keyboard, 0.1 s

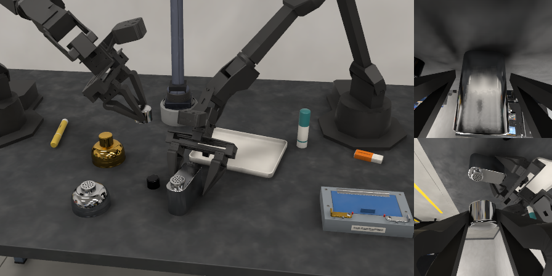R -124 391 748, 63 77 -7, 10 2 100, 31. L -46 579 773, -28 69 -67, 92 -1 -39, 66. Camera 602, -1 52 86, 100 2 0

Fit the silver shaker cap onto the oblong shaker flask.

R> x5 L> f2 x1
